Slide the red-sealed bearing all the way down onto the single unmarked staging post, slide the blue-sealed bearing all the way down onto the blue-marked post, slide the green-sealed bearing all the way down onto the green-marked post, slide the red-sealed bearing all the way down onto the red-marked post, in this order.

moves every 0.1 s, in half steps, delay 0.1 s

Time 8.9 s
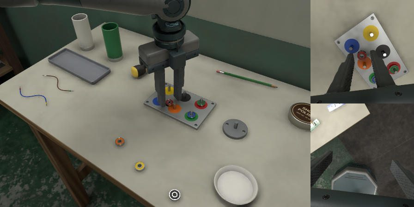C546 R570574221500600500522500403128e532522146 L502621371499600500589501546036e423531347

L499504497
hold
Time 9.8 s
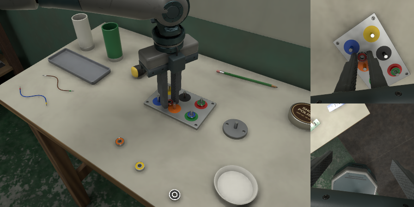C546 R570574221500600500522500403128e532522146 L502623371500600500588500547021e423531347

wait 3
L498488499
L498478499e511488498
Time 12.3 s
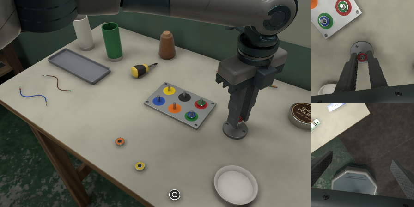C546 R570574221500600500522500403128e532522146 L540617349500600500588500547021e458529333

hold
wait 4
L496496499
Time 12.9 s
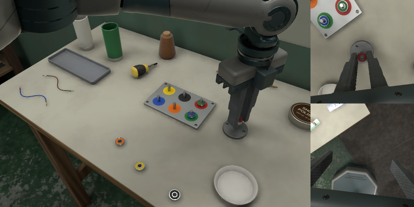C546 R570574221500600500522500403128e532522146 L540617348500600500588500547021e458529333

hold
hold
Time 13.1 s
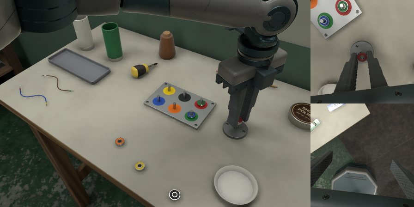C546 R570574221500600500522500403128e532522146 L540617349500600500588500547021e458529333

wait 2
L498498496
L499500494
hold
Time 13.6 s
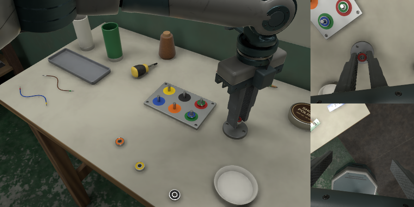C546 R570574221500600500522500403128e532522146 L540617349500600500588500547021e458529333

L498502496
hold
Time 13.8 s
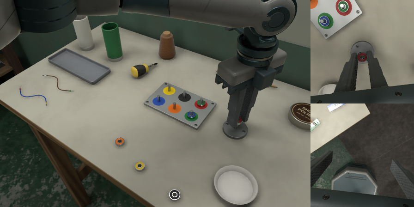C546 R570574221500600500522500403128e532522146 L540617348500600500588500547021e458529333

L498502496
L499502497
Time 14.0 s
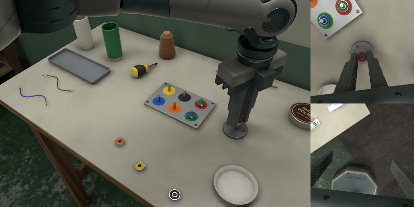C546 R570574221500600500522500403128e532522146 L540618348500600500588500547021e458529333

L499504497
L498504499
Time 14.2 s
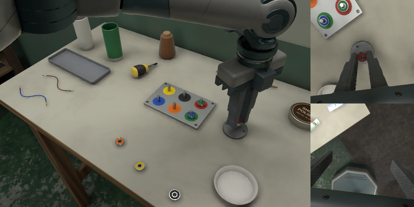C546 R570574221500600500522500403128e532522146 L540618348500600500588500547021e458529333

L497504498
L497504498
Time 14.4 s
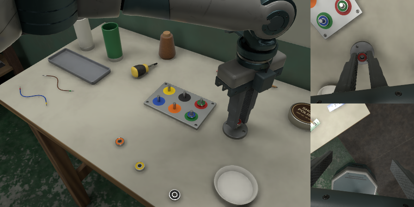C546 R570574221500600500522500403128e532522146 L540619348500600500588500547021e458530333

L497508498
L498510496
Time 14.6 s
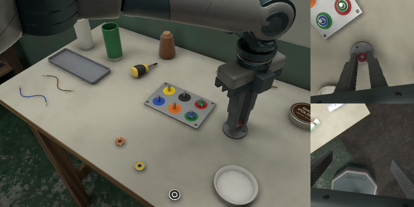C546 R570574221500600500522500403128e532522146 L540619348500600500588500547021e458530333

L498512496
L498512496
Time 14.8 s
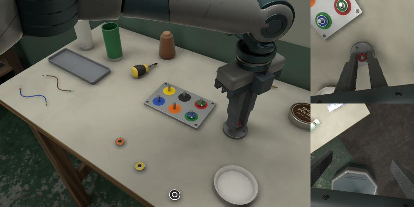C546 R570574221500600500522500403128e532522146 L540620348500600500588500547021e458531333

L498512496
L498510496
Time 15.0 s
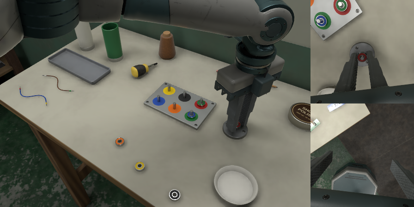C546 R570574221500600500522500403128e532522146 L540621348500600500588500547021e459531333

hold
hold
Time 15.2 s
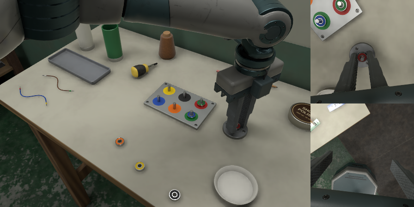C546 R570574221500600500522500403128e532522146 L540622348500600500588500547021e459532333

hold
L497498498500500500515
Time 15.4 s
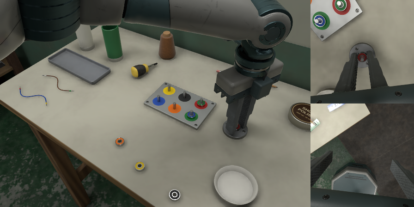C546 R570574221500600500522500403128e532522146 L540623348500600500588500547021e459532333

hold
L498498499
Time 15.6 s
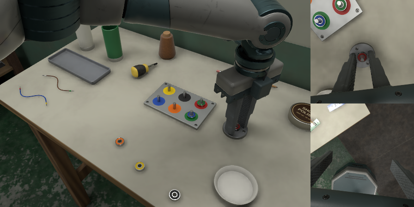C546 R570574221500600500522500403128e532522146 L540623348500600500588500547036e459532333

hold
L498492499
L498482499
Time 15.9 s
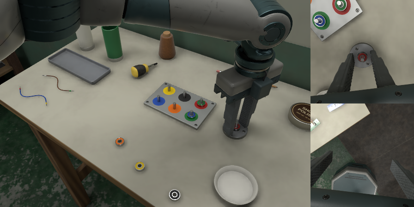C546 R570574221500600500522500403128e532522146 L540623348500600500588500547036e459532333

L498470499
L498458496e508480496
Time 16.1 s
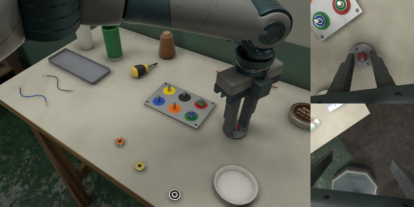C546 R570574221500600500522500403128e532522146 L540622348500600500588500547036e459532333

L491454499
L478458504
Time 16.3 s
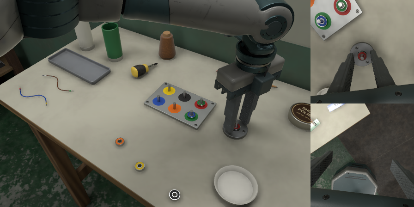C546 R570574221500600500522500403128e532522146 L540620348500600500588500547036e458530333

L456466516
L425478529
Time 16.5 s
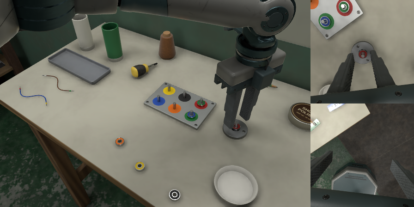C546 R570574221500600500522500403128e532522146 L539616349500600500588500547036e457528334

L403488541
L388496545
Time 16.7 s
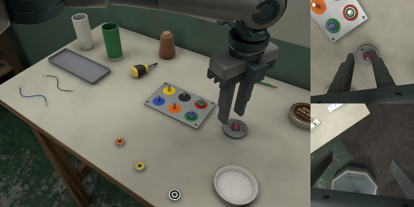C546 R570574221500600500522500403128e532522146 L535614351500600500588500547036e452527336

L396504541
L417512531e435504526
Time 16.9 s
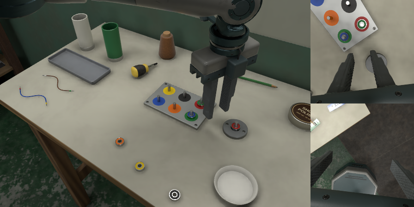C546 R570574221500600500522500403128e532522146 L526614355500600500588500547036e443527341

L446522519
L472530510
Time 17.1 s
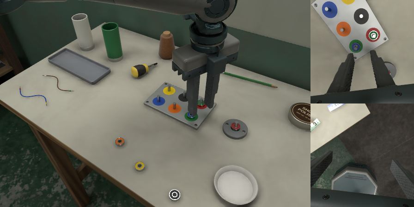C546 R570574221500600500522500403128e532522146 L518615358500600500588500547036e436527344

L486534503
L493532500
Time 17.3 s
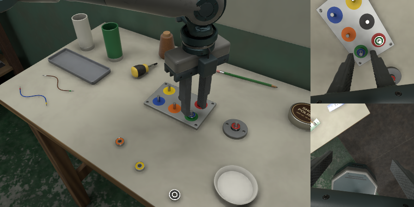C546 R570574221500600500522500403128e532522146 L516618359500600500588500547036e434528344

L496524499
L497514498
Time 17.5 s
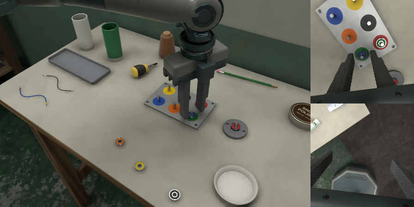C546 R570574221500600500522500403128e532522146 L515620359500600500588500547036e434529344

L498506496
hold
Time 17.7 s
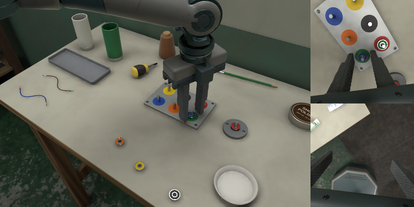C546 R570574221500600500522500403128e532522146 L515622359500600500588500547036e434529344

hold
L498498499
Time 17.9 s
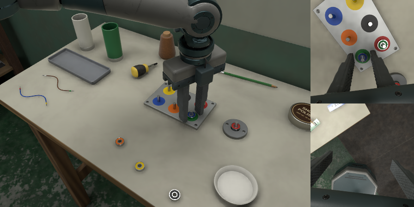C546 R570574221500600500522500403128e532522146 L515622359500600500588500547036e434530344

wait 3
L499496497500500500464
hold
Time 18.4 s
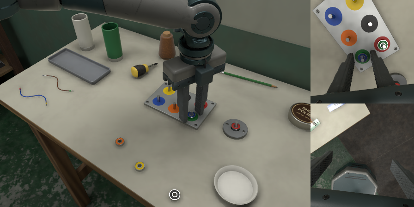C546 R570574221500600500522500403128e532522146 L515623359500600500588500547036e434530344

hold
hold
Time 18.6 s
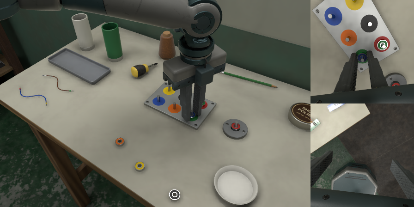C546 R570574221500600500522500403128e532522146 L515623359500600500588500547021e434530344

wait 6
L499488497
L499478497
L498464496
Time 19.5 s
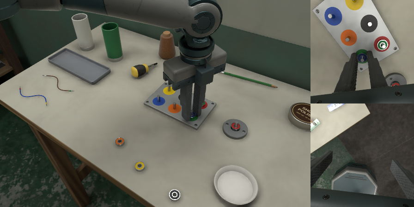C546 R570574221500600500522500403128e532522146 L515622359500600500588500547021e434530344

L497454498
L488454504
